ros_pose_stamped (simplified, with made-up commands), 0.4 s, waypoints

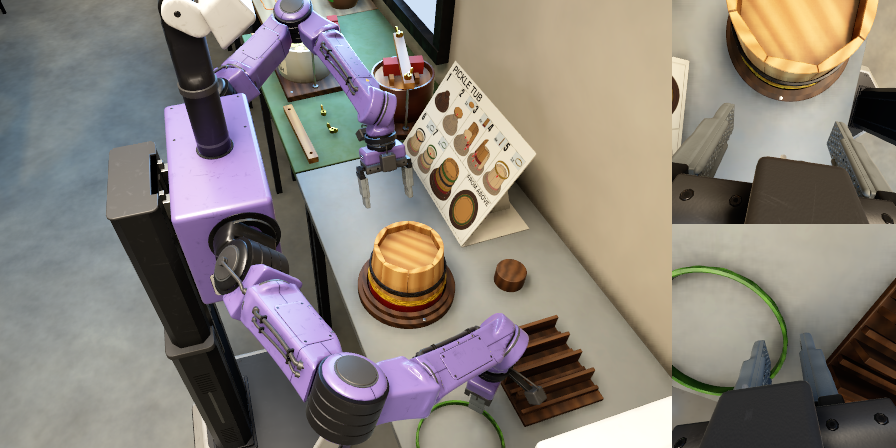R 444 -419 56, 0 1 -100, 73 68 0, 31. L 399 39 187, 2 -36 -93, -100 -5 0, 92. Base. Camera 101 -835 1084, 13 67 -73, 97 -24 -5
right_pose: {position: {x: 0.4440, y: -0.4189, z: 0.0562}, orientation: {x: -0.399, y: -0.917, z: -0.002, w: 0.002}}
right_gripper: {position: 0.0311}
left_pose: {position: {x: 0.3994, y: 0.0391, z: 0.1866}, orientation: {x: 0.711, y: -0.680, z: 0.133, w: 0.124}}
left_gripper: {position: 0.0925}
base: {forward: 0.0000, left: 0.0000, turn_left: 0.000}

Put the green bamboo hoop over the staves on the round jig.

right_pose: {position: {x: 0.4430, y: -0.4185, z: 0.0162}, orientation: {x: -0.400, y: -0.917, z: 0.000, w: -0.001}}
left_pose: {position: {x: 0.3994, y: 0.0391, z: 0.1865}, orientation: {x: 0.711, y: -0.680, z: 0.133, w: 0.124}}
